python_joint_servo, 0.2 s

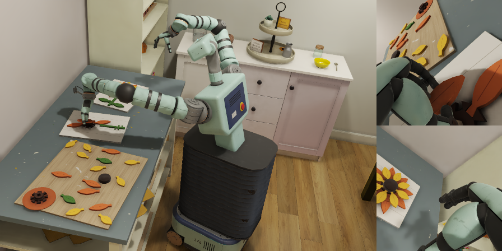R joints 147 68 -82 107 -118 108 -144, 516 -111 299, 0 0 -100, 100 0 0, 81, tips 13 -10 103, 18 89 104, 3 90 105. L joints 118 62 -111 64 -133 131 -87, 617 413 46, -1 1 -100, 53 -85 -2, 17, tips 14 -18 90, 14 -59 91, 5 -37 56. Torso joints 101. Base. Camera -541 1630 1173, 36 -75 -56, -86 -49 10
right.servo_j([2.558, 1.194, -1.440, 1.862, -2.056, 1.882, -2.517])
right.gripper.move(0.081)
right.move_thumb(0.013, -0.010, 0.103)
right.move_index(0.018, 0.089, 0.104)
right.move_middle(0.003, 0.090, 0.105)
left.servo_j([2.060, 1.082, -1.943, 1.112, -2.325, 2.295, -1.516])
left.gripper.move(0.017)
left.move_thumb(0.014, -0.018, 0.090)
left.move_index(0.014, -0.059, 0.091)
left.move_middle(0.005, -0.037, 0.056)
torso.move(0.101)
base.move(0.000, 0.000, 0.000)

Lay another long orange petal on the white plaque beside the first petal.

left.servo_j([2.050, 1.025, -1.927, 1.051, -2.332, 2.200, -1.594])
left.gripper.move(0.013)
left.move_thumb(0.014, -0.019, 0.090)
left.move_index(0.015, -0.055, 0.090)
